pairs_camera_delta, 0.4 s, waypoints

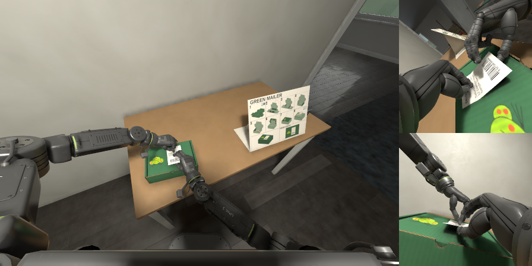R -111 124 628, -65 -8 76, -1 -99 -11, 28, tips 9 18 104, 19 58 105, 4 58 105, -9 34 53, -18 33 47. L -137 88 686, 20 59 78, -92 39 -6, 0, tips 12 -40 101, 20 -40 105, 3 -39 104, -11 -42 102, -23 -74 92. Base. Head 0 49. Camera 663, 0 -66 -75

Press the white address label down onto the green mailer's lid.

R: position x=+0 y=+1 z=-1 rotation rx=-0.1 ry=-0.1 rz=-0.1 grip=+3 thumb thumb_x=+4 thumb_y=+0 thumb_z=+1 index index_x=+1 index_y=+1 index_z=+0 middle middle_x=+0 middle_y=+1 middle_z=+0 ring ring_x=+0 ring_y=+0 ring_z=+2 little little_x=+1 little_y=-1 little_z=+2 | L: position x=-2 y=+3 z=+3 rotation rx=-0.2 ry=-0.1 rz=+0.0 grip=+1 thumb thumb_x=-2 thumb_y=+2 thumb_z=+0 index index_x=+1 index_y=-2 index_z=+1 middle middle_x=-1 middle_y=-3 middle_z=+2 ring ring_x=+0 ring_y=-1 ring_z=+0 little little_x=+0 little_y=-1 little_z=+0 | base forward=+0 left=+0 turn_left=+0.0 | head pan=-0.1 tilt=+0.0
